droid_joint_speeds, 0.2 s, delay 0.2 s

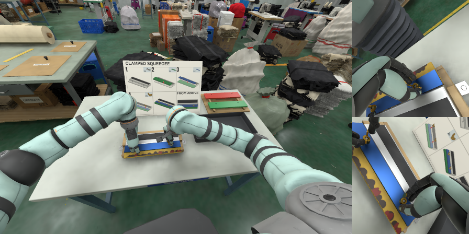R joints 44 39 -41 119 80 -123 100, 436 -124 65, -25 -2 -97, 96 8 -25, 17, tips 13 24 105, 17 55 106, 3 54 105. L joints 73 23 -60 76 133 -126 -66, 460 30 66, 25 2 -97, 97 8 25, 18, tips 12 -24 104, 17 -54 106, 3 -55 105. Torso joints 240. Base. Camera 142 -28 564, 63 -25 -73, -32 -95 4

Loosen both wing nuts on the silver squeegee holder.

[0.01, -0.02, 0.18, -0.30, 0.58, 0.38, -2.30, 0.79, 0.000, 0.000, 0.000, 0.004, -0.003, -0.005, 0.000, 0.000, 0.000, -0.18, 0.24, 0.08, 0.39, -0.57, 0.86, 1.24, 0.79, 0.001, -0.005, 0.001, 0.000, 0.000, 0.000, 0.000, 0.000, 0.000, 0.003, 0.000, 0.000, 0.00]
